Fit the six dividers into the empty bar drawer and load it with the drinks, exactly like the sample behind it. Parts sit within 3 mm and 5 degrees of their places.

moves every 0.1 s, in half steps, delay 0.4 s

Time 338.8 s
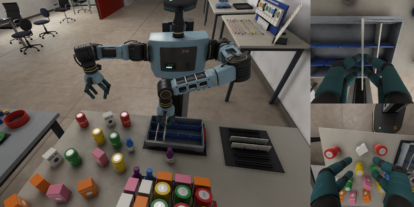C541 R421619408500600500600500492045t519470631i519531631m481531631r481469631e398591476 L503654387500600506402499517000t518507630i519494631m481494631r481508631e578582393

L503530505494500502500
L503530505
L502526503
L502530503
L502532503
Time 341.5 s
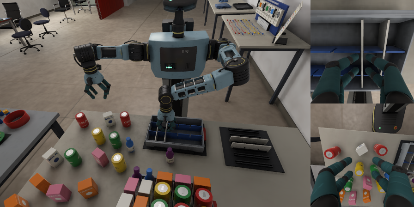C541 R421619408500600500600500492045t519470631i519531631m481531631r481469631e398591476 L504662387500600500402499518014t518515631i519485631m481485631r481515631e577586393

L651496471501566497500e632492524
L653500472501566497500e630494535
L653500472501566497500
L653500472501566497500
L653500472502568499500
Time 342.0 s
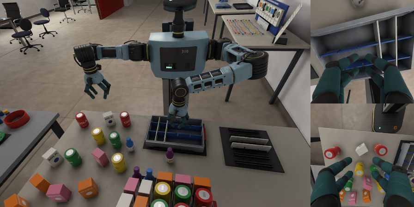C541 R421619408500600500600500492045t519470631i519531631m481531631r481469631e398591476 L521652383499600499410499543014t518515631i519485631m481485631r481515631e593581393

L655502471502568499500
L655502471502568499500
L655502471501566497500
L653500472499566498500e576512580
L653500472499566498500
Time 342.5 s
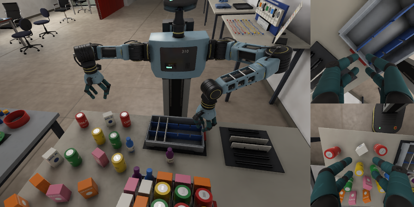C541 R421619408500600500600500492045t519470631i519531631m481531631r481469631e398591476 L552652377499600500440500580014t518515631i519485631m481485631r481515631e620581403

L653502472499566498500
L646504475501562497500
L631506477501556497500
L596518483501542497500
L560528490501526497500
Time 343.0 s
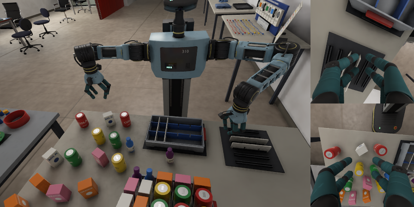C541 R421619408500600500600500492045t519470631i519531631m481531631r481469631e398591476 L583652371499600500483500599014t518515631i519485631m481485631r481515631e639584420

L528526496
L512514500499506498500
hold
hold
hold
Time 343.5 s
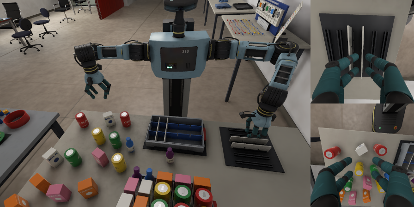C541 R421619408500600500600500492045t519470631i519531631m481531631r481469631e398591476 L605655366499600501515500599014t518515631i519485631m481485631r481515631e645588430

hold
L501510502
L501522502
L501536502
L501542502
L501538502
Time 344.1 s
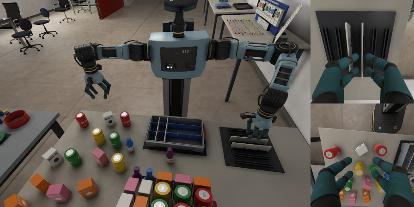C541 R421619408500600500600500492045t519470631i519531631m481531631r481469631e398591476 L606656366500600500517500599014t518515631i519485631m481485631r481515631e646588430

L501530502
L501516502
hold
L501502502
hold
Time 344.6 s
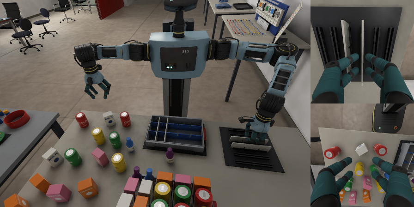C541 R421619408500600500600500492045t519470631i519531631m481531631r481469631e398591476 L606663366500600500517500599014t518515631i519485631m481485631r481515631e645590429

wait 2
Lt500495500i500504500m500505500r500496500
hold
Lt500495500i500504500m500505500r500496500
Lt500495500i500504500m500505500r500496500
Lt500495500i500504500m500505500r500496500
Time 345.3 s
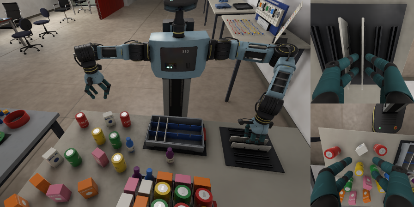C541 R421619408500600500600500492045t519470631i519531631m481531631r481469631e398591476 L606666366500600500517500599014t518515631i519485631m481485631r481515631e645590429

Lt500497500i500504500m500505500r500496500
Lt500500499i500499500m500500499r500496500
Lt500497499i500501500m500503499r500499500
Lt500489495i500514494m500515493r500487494
Lt500481490i500527485m500528484r500476485
